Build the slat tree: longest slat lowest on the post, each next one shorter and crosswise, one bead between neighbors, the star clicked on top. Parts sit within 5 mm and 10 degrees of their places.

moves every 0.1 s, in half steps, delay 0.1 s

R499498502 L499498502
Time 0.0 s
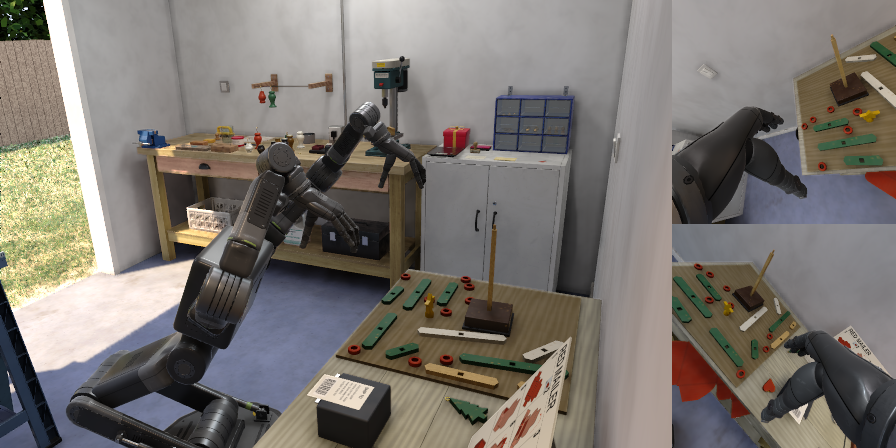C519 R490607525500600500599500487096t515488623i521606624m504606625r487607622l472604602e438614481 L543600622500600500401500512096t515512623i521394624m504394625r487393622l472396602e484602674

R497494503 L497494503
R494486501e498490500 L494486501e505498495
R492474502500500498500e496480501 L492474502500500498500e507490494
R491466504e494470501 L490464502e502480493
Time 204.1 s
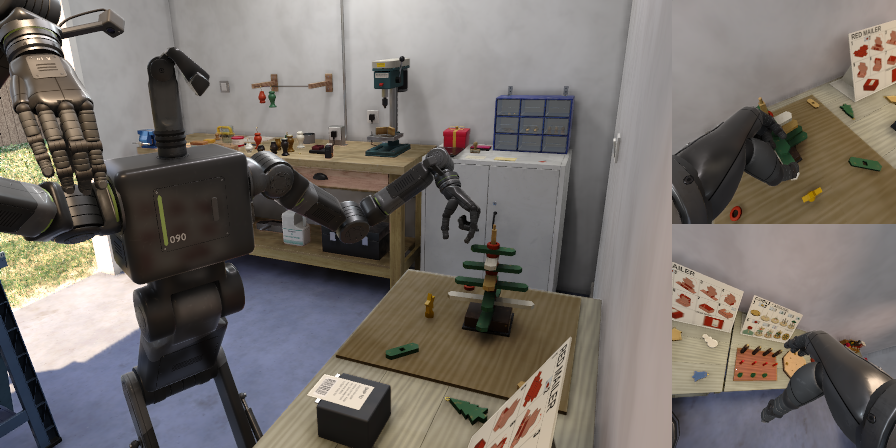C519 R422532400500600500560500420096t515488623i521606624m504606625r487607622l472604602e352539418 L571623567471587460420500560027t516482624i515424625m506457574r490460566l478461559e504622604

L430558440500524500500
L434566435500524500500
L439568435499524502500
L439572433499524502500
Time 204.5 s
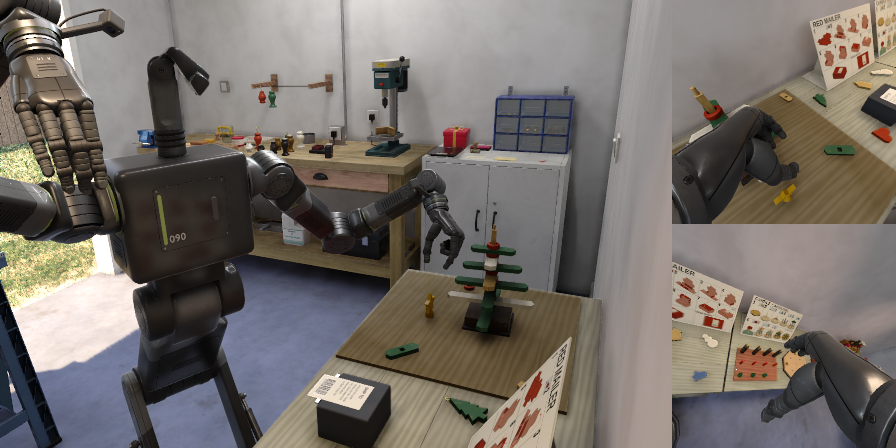C519 R422532401500600500560500420096t515488623i521606624m504606625r487607622l472604602e352539418 L557636555464587466432500573027t516482624i515424625m506457574r490460566l478460559e494630604

L442572432498524499500
L446574431500522500500
L450572433500520500500
L455568437500518500500
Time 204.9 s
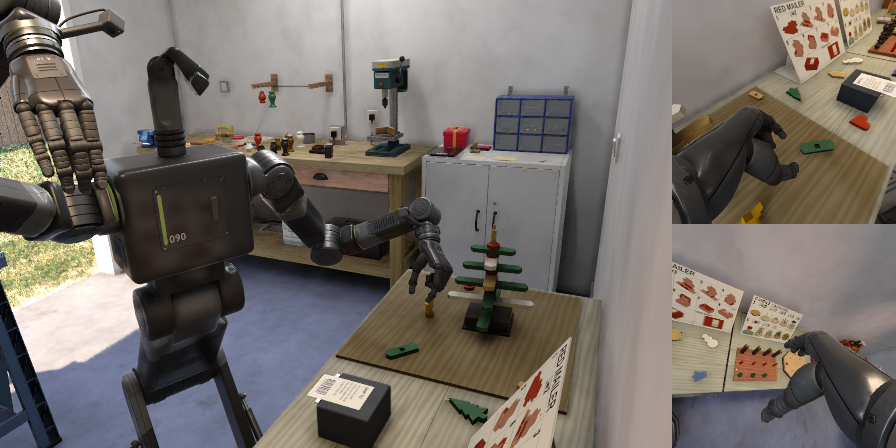C519 R422532400500600500560500420096t515488623i521606624m504606625r487607622l472604602e352539418 L544654540458587473446500584027t516482624i515424625m506457574r490460566l478460559e485638599

L456566441500518500500
L462560448500516500500
L467554452498514499500
L476542461498510499500
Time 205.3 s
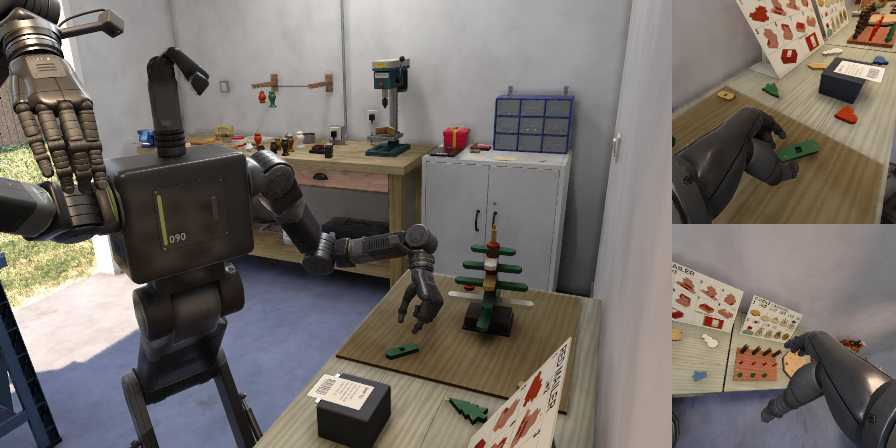C519 R422532400500600500560500420096t515488623i521606624m504606625r487607622l472604602e352539418 L536665530455587478455500590027t516482624i515424625m506457574r490460566l478460559e482642595

L481532472500508500500
L488516485
L496504494
hold
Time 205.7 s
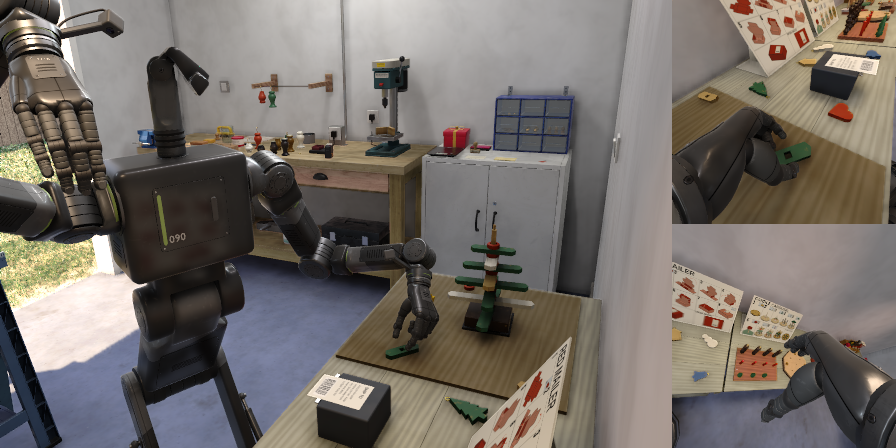C519 R422532400500600500560500420096t515488623i521606624m504606625r487607622l472604602e352539418 L533671525454587480460500592027t516482624i515424625m506457574r490460566l478460559e480644592

hold
hold
hold
L502498501
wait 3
L500512500t500495500i500505500
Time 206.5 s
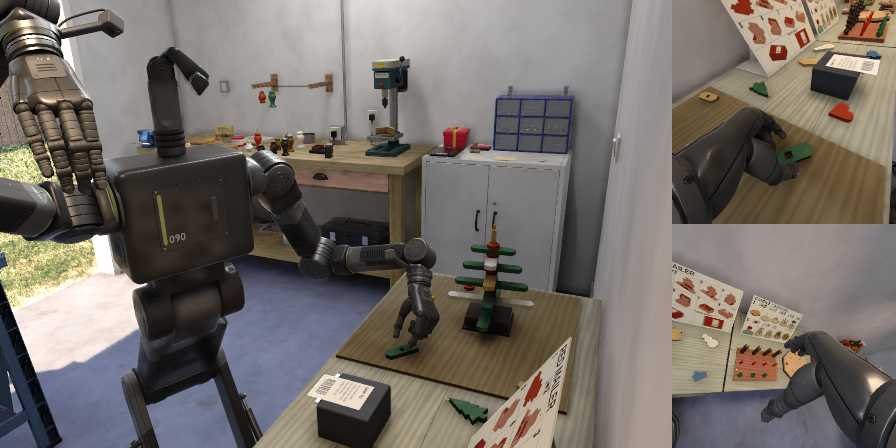C519 R422532400500600500560500420096t515488623i521606624m504606625r487607622l472604602e352539418 L533671525454587480460500592027t516482624i515424625m506457574r490460566l478460559e481644592

L498524499
L498528499i500505500
L498522499t500496500i500505500
L500514500i500505500
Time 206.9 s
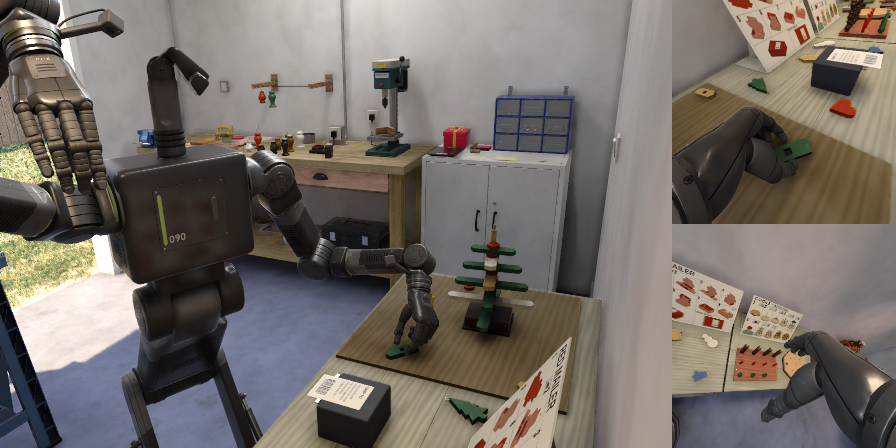C519 R422532400500600500560500420096t515488623i521606624m504606625r487607622l472604602e352539418 L533676525454587480460500591020t516478624i515429626m506457574r490460566l478460559e480644592

L500506500t500496500i500505500
L501502498t499496500i500506500
Lt499496500i500506500
Lt500498499i500503499
Lt500491498i501509497m500500498r500500498l501500499
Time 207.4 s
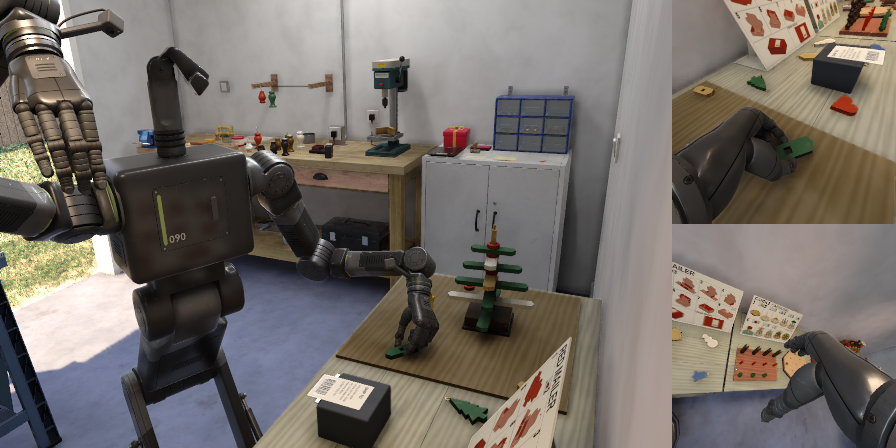C519 R422532400500600500560500420096t515488623i521606624m504606625r487607622l472604602e352539418 L533677525454587480460500591014t515475625i515435626m506457574r490460566l478460559e479645591

L500496500t501484496i502515495m500500497r500500497l501500497
L500488500t501488497i502511497
L500478500t501493498i501506498m500500497r500500497
L500466500m500500497r500500497l500500498
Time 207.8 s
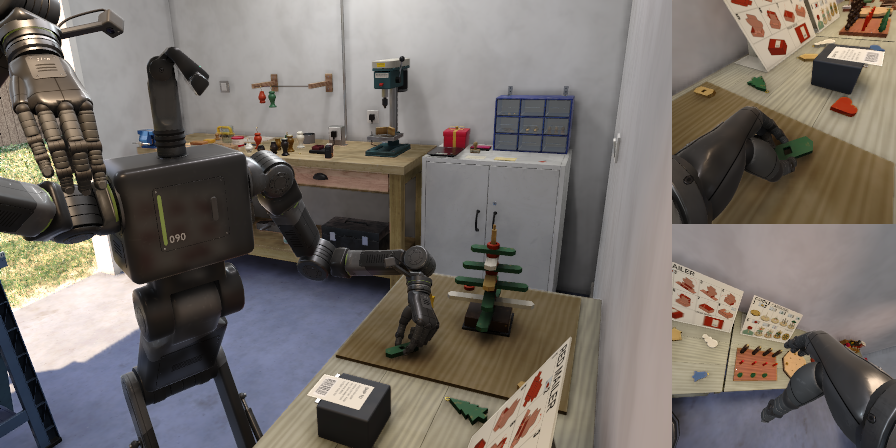C519 R422532400500600500560500420096t515488623i521606624m504606625r487607622l472604602e352539418 L533676525454587480460500591013t515474624i515436625m507456572r490460563l479460557e480644591

L511450498501496498500m500500497l500500498
L527436495501492498500m500500497r500500497l500499498e525494494
L543424492501488496500
L549416495501484496500t500493499m500500497r500499498l500499498
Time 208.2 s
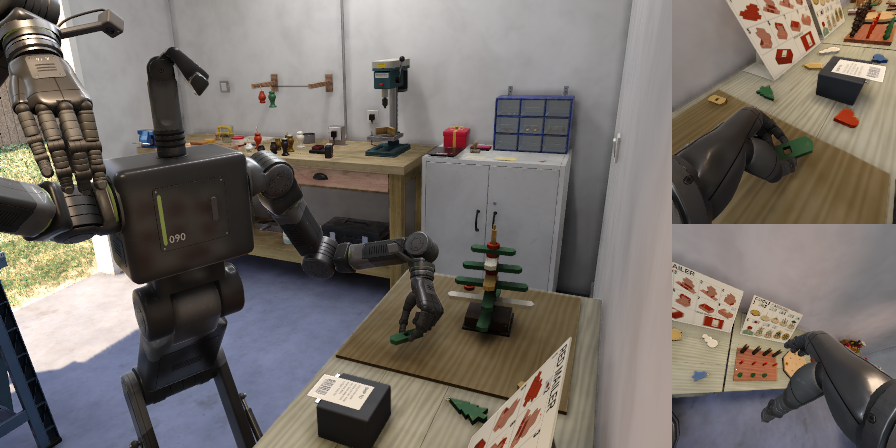C519 R422532400500600500560500420096t515488623i521606624m504606625r487607622l472604602e352539418 L538663524457587478455500589013t516474624i515436625m507456568r491460559l479460554e485643591

L556408499502480494500
L561404503503478497500
L563404508503476497500m500499498r499499499l500499499
L563404515503474497500
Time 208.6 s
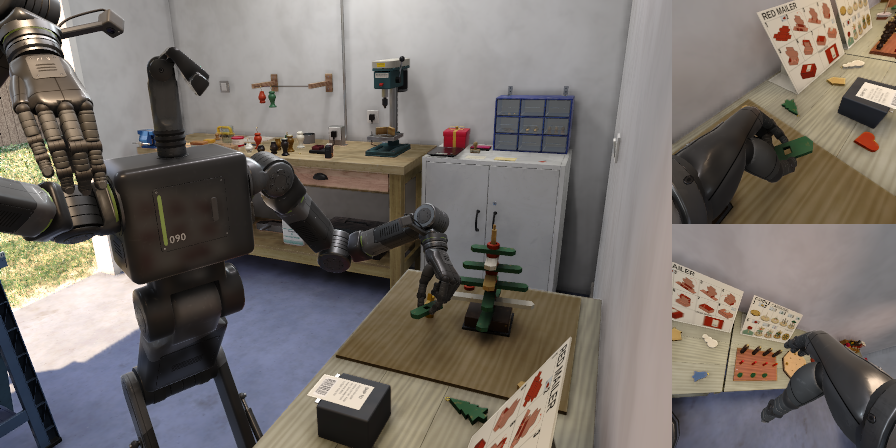C519 R422532400500600500560500420096t515488623i521606624m504606625r487607622l472604602e352539418 L549646524462589474444500583013t515474624i515436625m507456565r491459558l479459553e493639591

L560406522501472496500
L560406528501472498500r500499499
L559408537500470500500
L559412543500470500500
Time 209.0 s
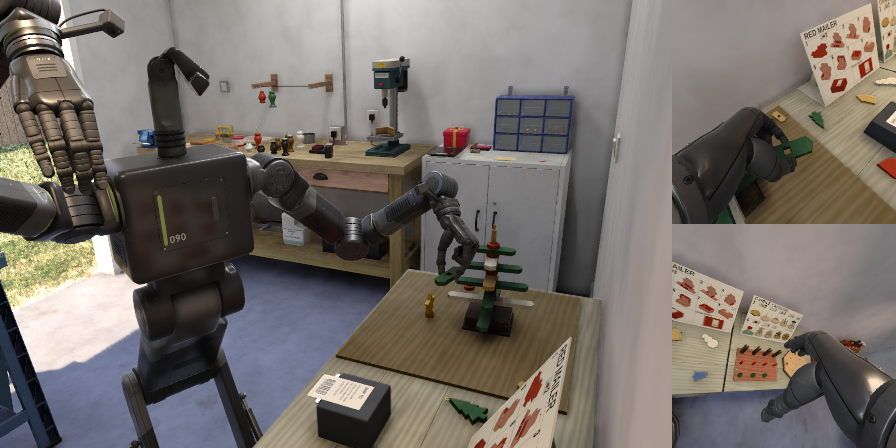C519 R422532400500600500560500420096t515488623i521606624m504606625r487607622l472604602e352539418 L564625530470590468426500568014t515474624i515436625m507455564r490458557l478458552e507628592

L560416552500470500500
L558420557498470499500
L556428561497470501500
L555438565497474501500
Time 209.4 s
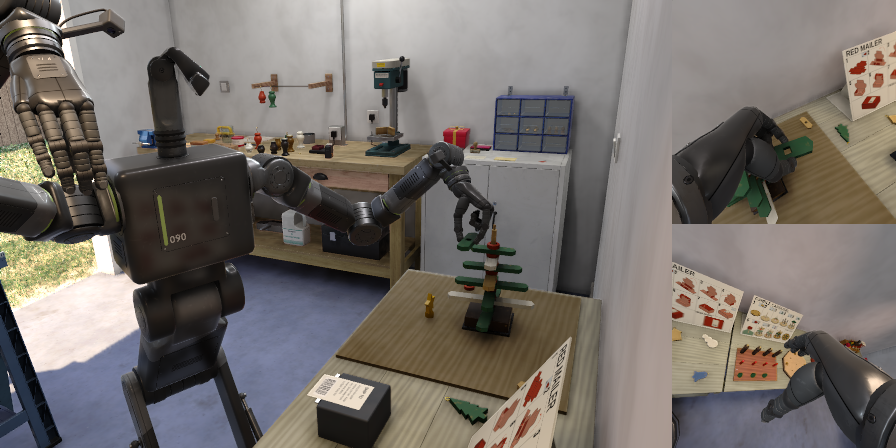C519 R422532400500600500560500420096t515488623i521606624m504606625r487607622l472604602e352539418 L575610540477589461415500552014t515474624i515436625m507455564r490458557l478458552e512620594

L555452565497476501500r500499499l500500499
L552468562495480502500
L547488551495486502500t501492498
L545504544m500500499
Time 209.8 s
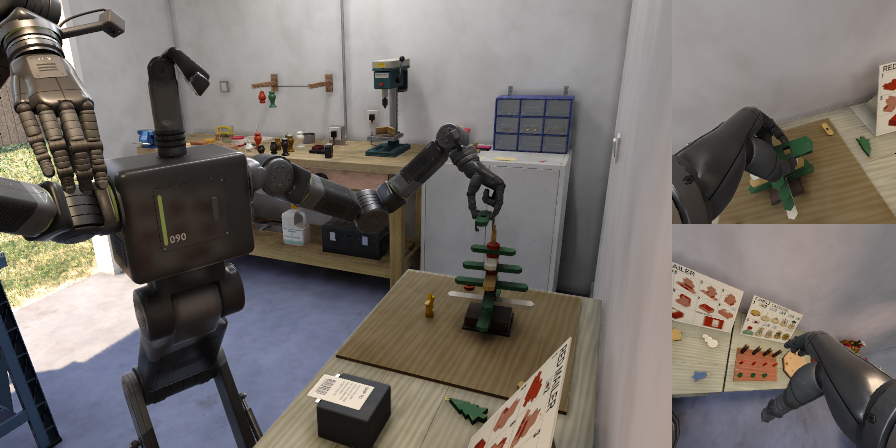C519 R422532400500600500560500420096t515488623i521606624m504606625r487607622l472604602e352539418 L587602553481587455408500538014t515474624i515436625m507455564r490457556l478458551e517612597

L538520529498500499500
L529526513498504499500t501491498i501509498
L516518504t501489497i502511497
L504504500500502500500t501487497i502513497
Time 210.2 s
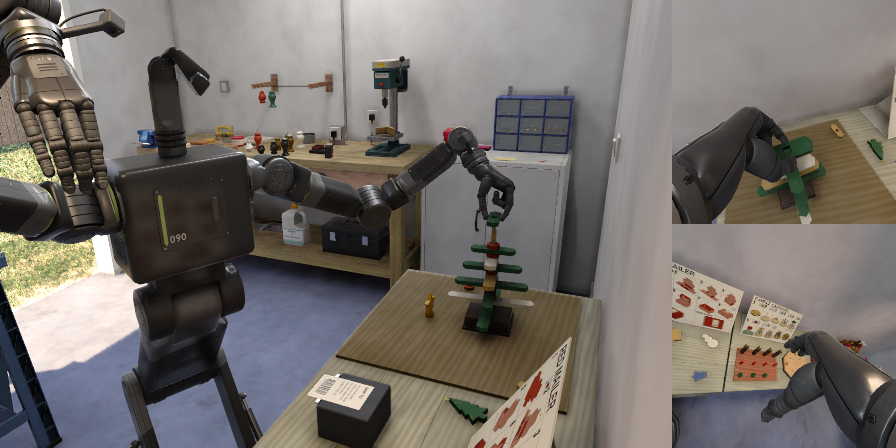C519 R422532400500600500560500420096t515488623i521606624m504606625r487607622l472604602e352539418 L595606559481586454408500538013t516473624i515435625m507455563r490457556l478458551e519609597

Lt501493498i501508498
Lt501494499i501507498
hold
hold
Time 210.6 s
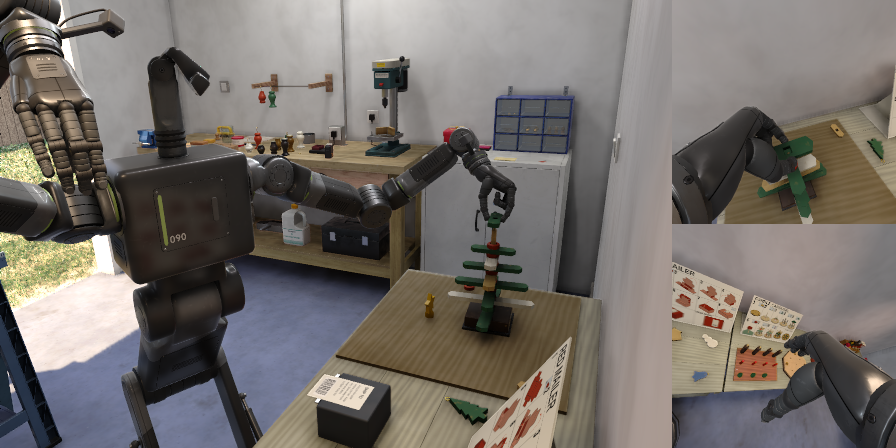C519 R422532400500600500560500420096t515488623i521606624m504606625r487607622l472604602e352539418 L595606559480586454408500539014t516474624i515436625m507455563r490457556l478458551e519608597

L497498497
hold
hold
hold
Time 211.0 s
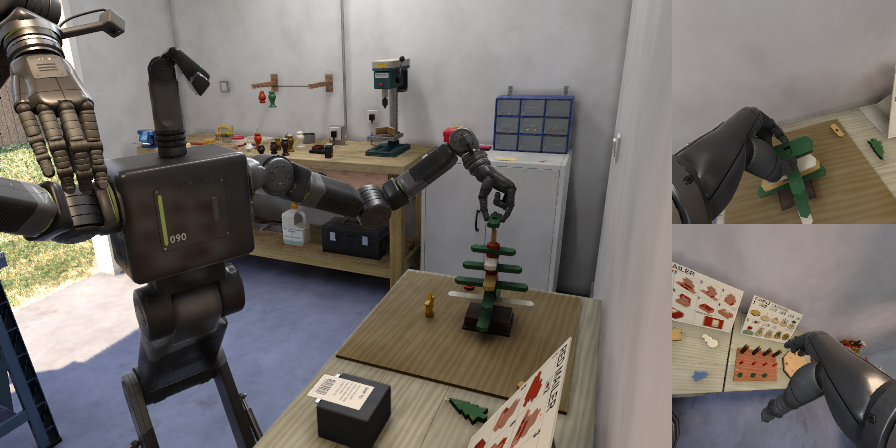C519 R422532400500600500560500420096t515488623i521606624m504606625r487607622l472604602e352539418 L595606559480587454408500539014t516474624i516436625m507455563r490457556l478458551e519608597

L498500499500502500500
L499504497500504500500
L499506497500504500500
L498506499
L498506499
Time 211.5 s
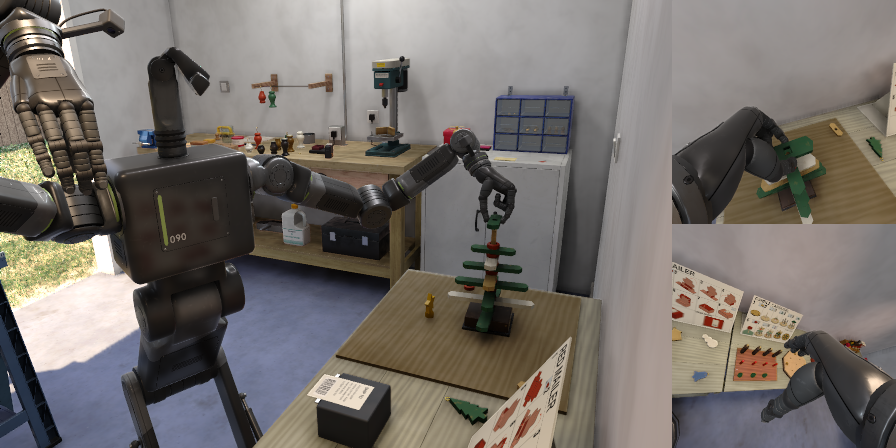C519 R422532400500600500560500420096t515488623i521606624m504606625r487607622l472604602e352539418 L595607558479586454409500541014t516474624i516436625m507455563r490457556l478458551e519608597

L498508499
L498508499
L498508499
L498506499
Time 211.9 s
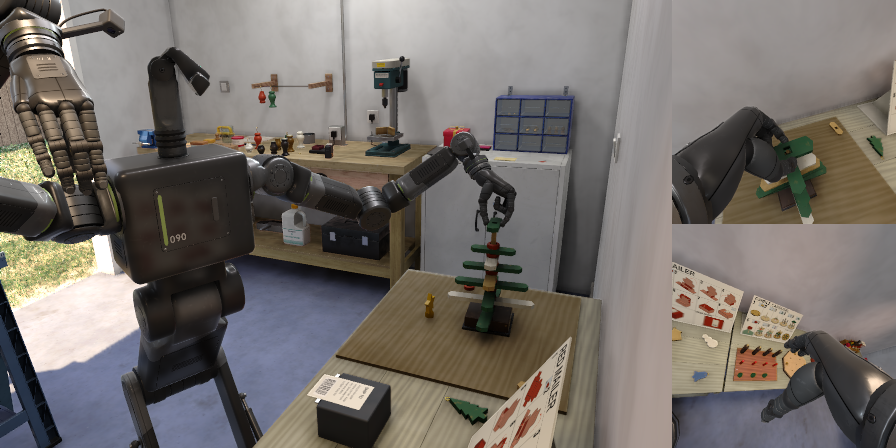C519 R422532400500600500560500420096t515488623i521606624m504606625r487607622l472604602e352539418 L595609559479586454409500541014t516474624i516436625m507455563r490457556l478458551e518610596

L499508497
L499508497
L496508499
L496504499
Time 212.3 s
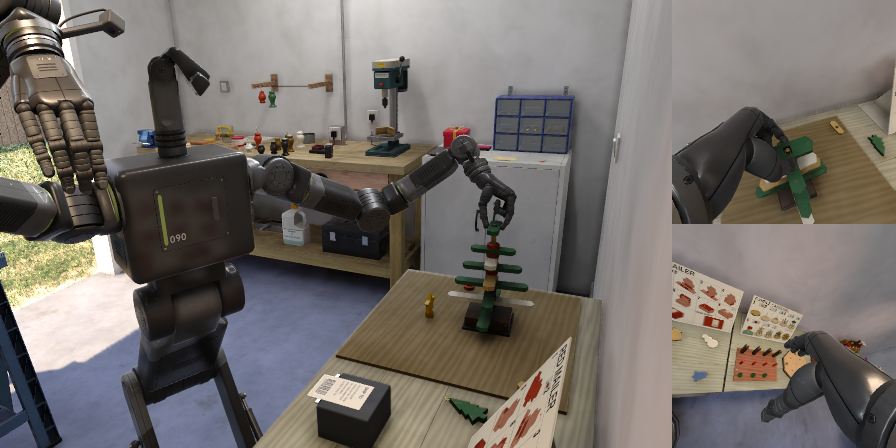C519 R422532400500600500560500420096t515488623i521606624m504606625r487607622l472604602e352539418 L595611558479586454409500541014t516474624i516436625m507455563r490457556l478458551e518611596

hold
hold
L498498499
hold
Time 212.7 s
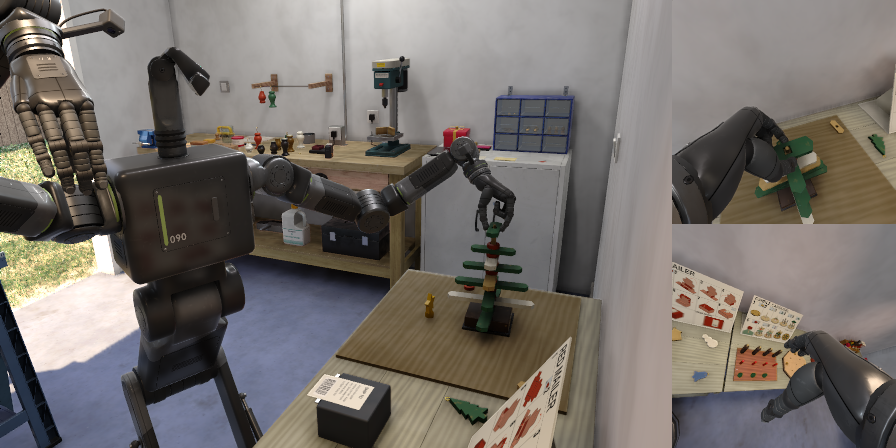C519 R422532400500600500560500420096t515488623i521606624m504606625r487607622l472604602e352539418 L595612559479586454409500541014t516474624i516436625m507455563r490457556l478458551e517611596

L498504499
L498514499
L498526499
L498532499
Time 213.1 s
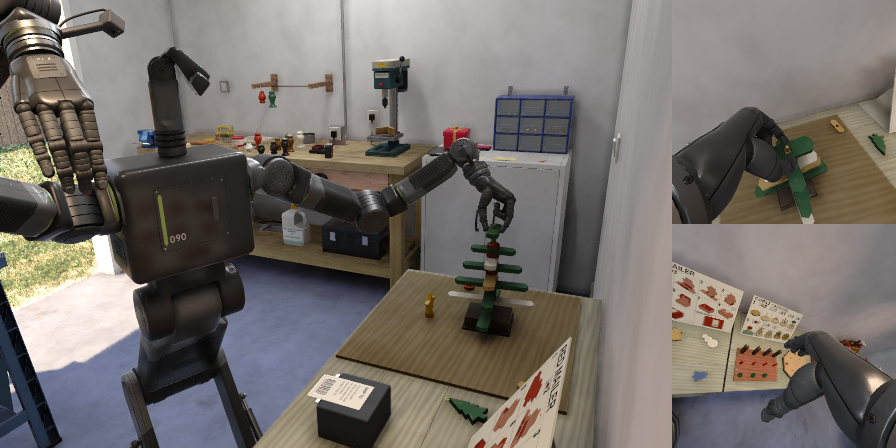C519 R422532400500600500560500420096t515488623i521606624m504606625r487607622l472604602e352539418 L595615559479586454409500541014t516474624i515436625m507455563r490457556l478458551e517613596

L498528499
L498518499
L498508499
hold
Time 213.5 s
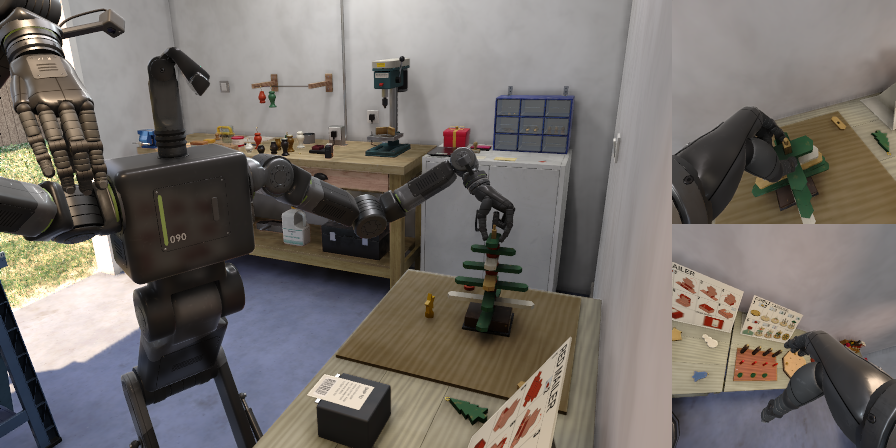C519 R422532400500600500560500420096t515488623i521606624m504606625r487607622l472604602e352539418 L595620559479586454409500541014t516474624i515436625m507455563r490457556l478458551e515615595

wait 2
Lt500496499i500503499
L499496497t500501500i500501500
Li500499500
Lt500502500i500498500
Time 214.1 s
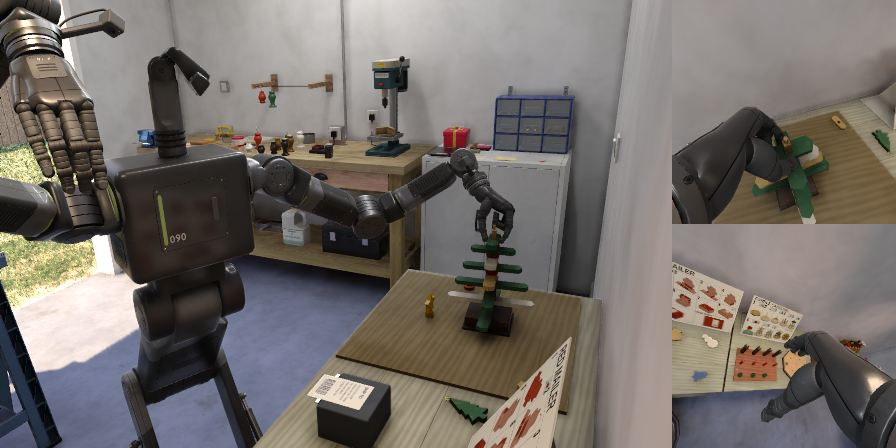C519 R422532400500600500560500420096t515488623i521606624m504606625r487607622l472604602e352539418 L595620559479586454409500541014t516474624i515435625m507455563r490457556l478458551e515615595

L498492499t500502500i500498500
L499488502t500503500i500497500
L501480509t500508500i500491500m500501504r500501502l501502502
L505476517i500491500m500501507r500502506l500501503
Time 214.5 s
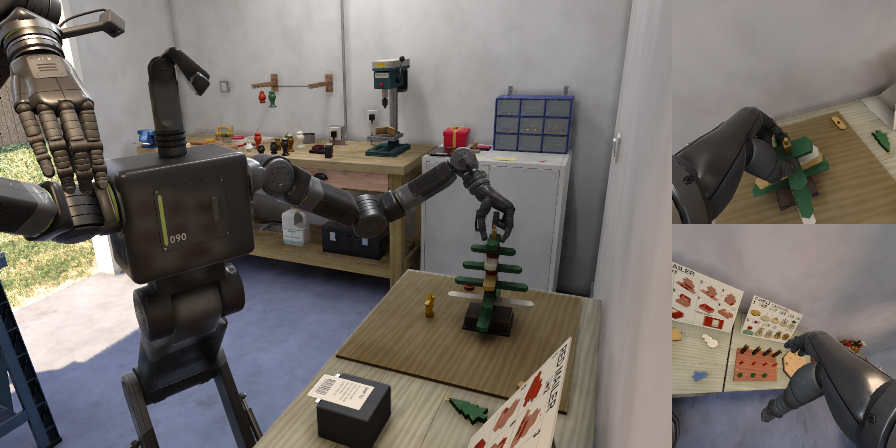C519 R422532400500600500560500420096t515488623i521606624m504606625r487607622l472604602e352539418 L595619559479586454409500541018t516477624i515433625m507455563r490457556l478458551e516615595

L509478527500498500500t499505500i500493500m500502507r500501505l501502506
L512486536500494500500i500497500m499500506r500501503
L515500546500490500500i500498500m499500505r500500502l500500502
L516516550500486500500r500500502l500500502
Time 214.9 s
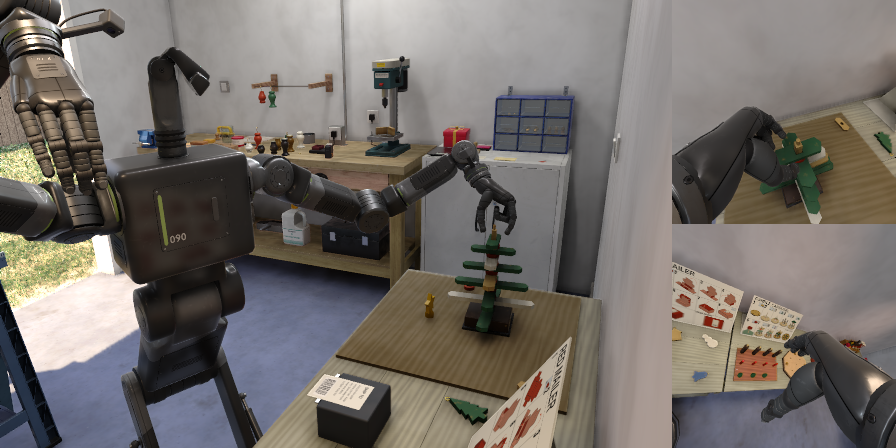C519 R422532400500600500560500420096t515488623i521606624m504606625r487607622l472604602e352539418 L597616564480586454408500539028t515484624i515424625m507457571r490459561l479461556e517611597

L515534552500482500500r500500502
L513552552500480500500r500500502l501501503
L512568555500478500500r500500502l500500501
L509576557503476499500l500500501
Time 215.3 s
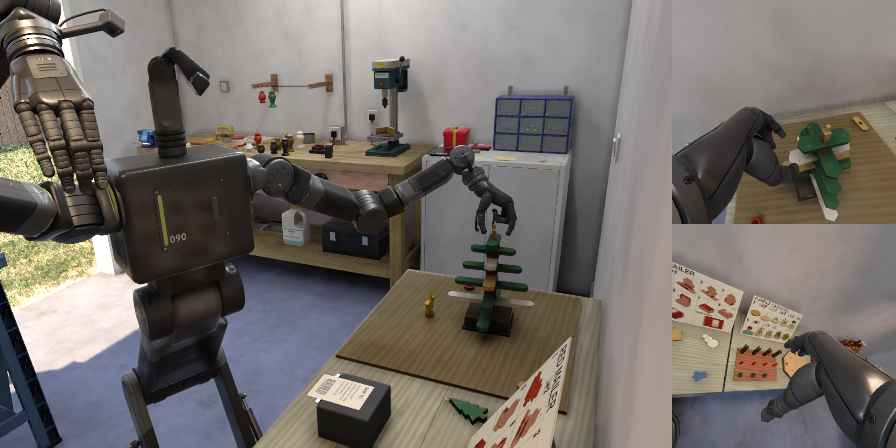C519 R422532400500600500560500420096t515488623i521606624m504606625r487607622l472604602e352539418 L601624577486586451403500526029t515484624i515422625m506457574r490459564l479461559e514615598

L502584558503474499500r500501501
L496590558503472499500r500501501
L489592558500472500500
L484592560502472501500
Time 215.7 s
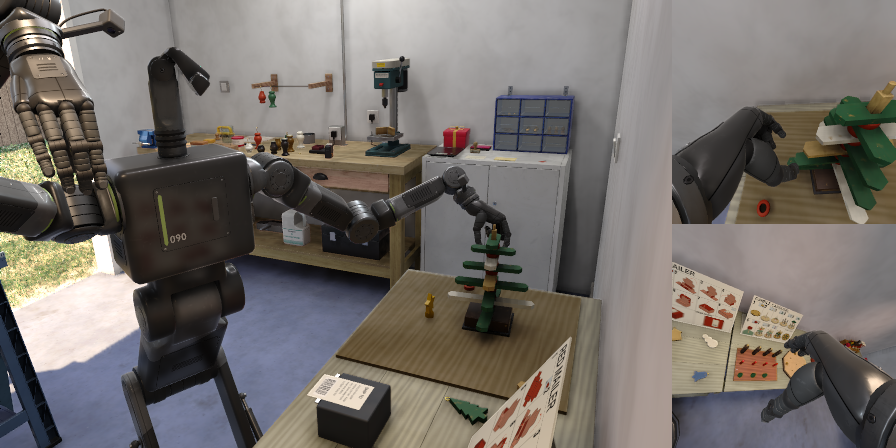C519 R422532400500600500560500420096t515488623i521606624m504606625r487607622l472604602e352539418 L602640587495586450401500510029t515484624i515422625m506457574r490460565l478461559e509621599

L479586558502474501500
L476580555503476499500
L471574549501478498500
L471566545500480500500
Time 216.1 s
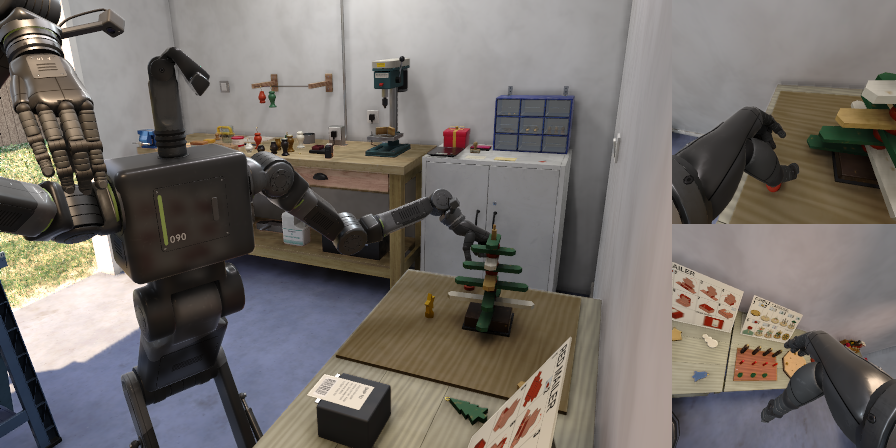C519 R422532401500600500560500420096t515488623i521606624m504606625r487607622l472604602e352539418 L599658600504587450400500491029t515484624i515422625m506457574r490460566l478461559e500629598

L474550537500484500500
L479538528502488501500
L488518515
L496504505
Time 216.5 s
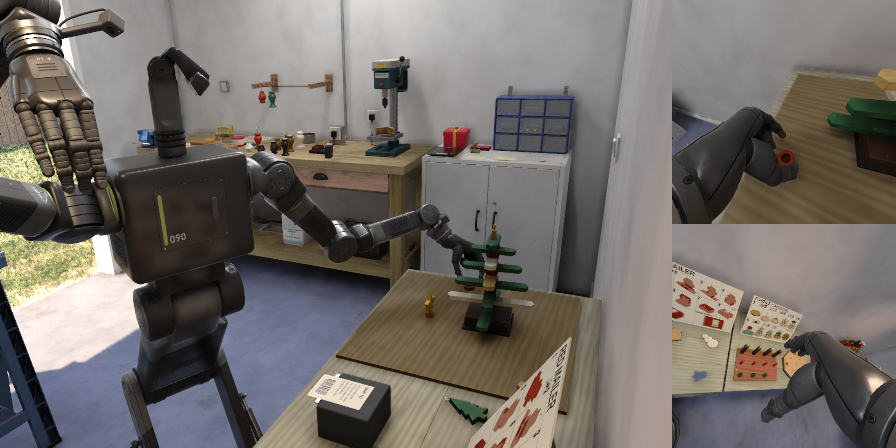C519 R422532401500600500560500420096t515488623i521606624m504606625r487607622l472604602e352539418 L594670608510586451402500479029t515484624i515422625m506457574r490460566l478461559e494634598

hold
hold
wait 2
L500496496
hold
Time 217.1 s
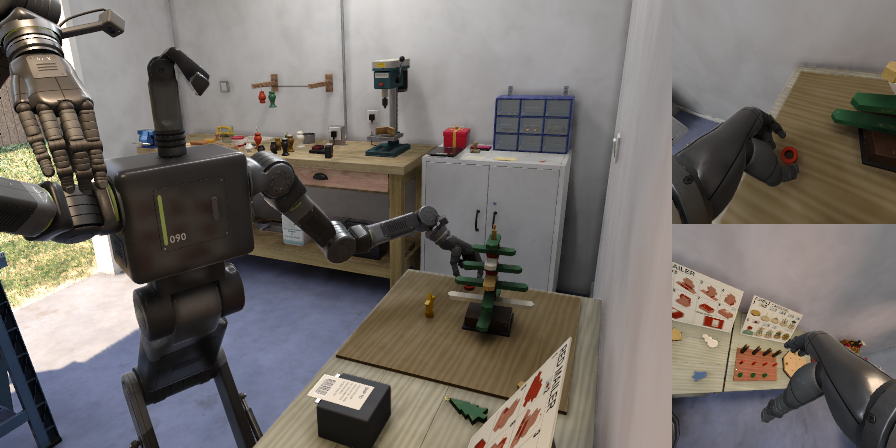C519 R422532401500600500560500420096t515488623i521606624m504606625r487607622l472604602e352539418 L593671609510587451402500479029t515484624i515422625m506457574r490460566l478461559e493634598

hold
hold
L501510498t500495500i500504500
L501522498
L499526497i500504500
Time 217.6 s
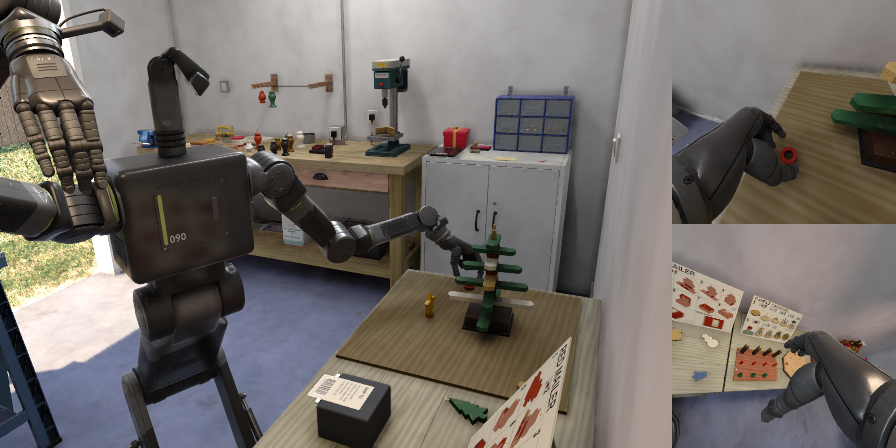C519 R422532401500600500560500420096t515488623i521606624m504606625r487607622l472604602e352539418 L593673609510587451402500479027t515482624i515424625m506457574r490460566l478461559e494635598

L499522497t500496500i500504500
L499512497t500496500i500504500
L498504499i500504500
L498500499t500496500i500504500
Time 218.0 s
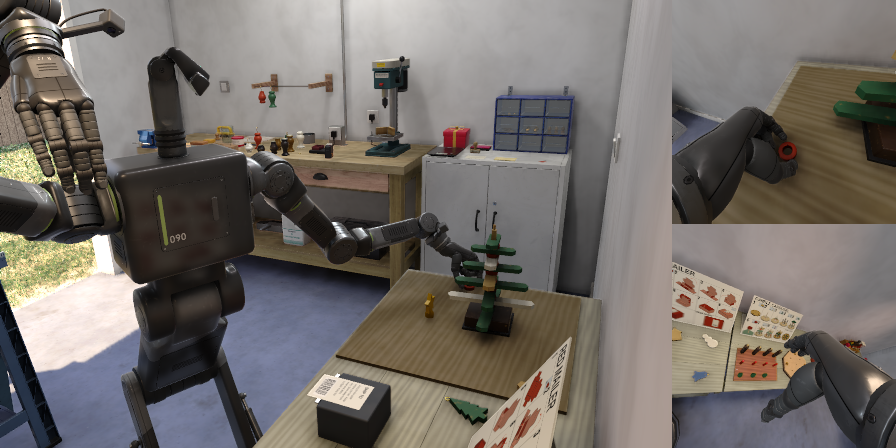C519 R422532401500600500560500420096t515488623i521606624m504606625r487607622l472604602e352539418 L593677609510587451402500479019t515477624i515428625m506457574r490460566l478461559e494635597

Lt500496500i500504500
Lt500496500i500504500
Lt500499500i500504500
L499494497t500497499i500504499
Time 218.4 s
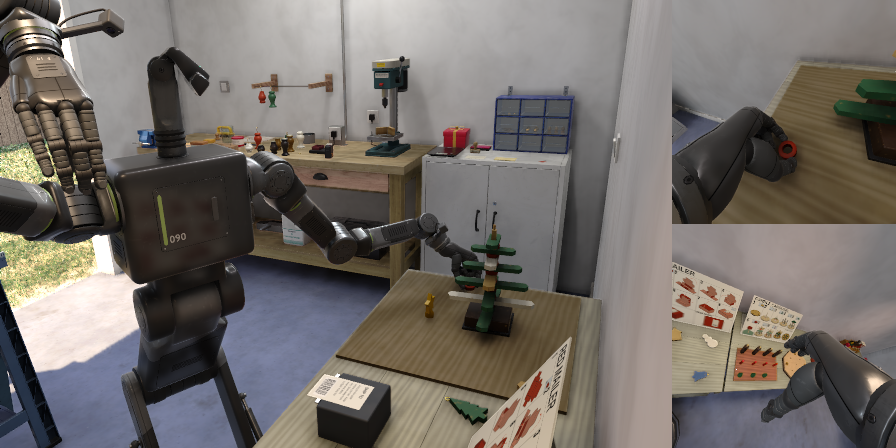C519 R422532401500600500560500420096t515488623i521606624m504606625r487607622l472604602e352539418 L593677609510587451402500479015t515474624i516431625m506457574r490460566l478461559e494635597

L499488497t500492498i500508498m500500498r500500498l501500498
L499476497t501487497i501511497m501500497r500500497
L500464496l501500497
L500448489500498500500t501491498i501508498m500500497r500500497
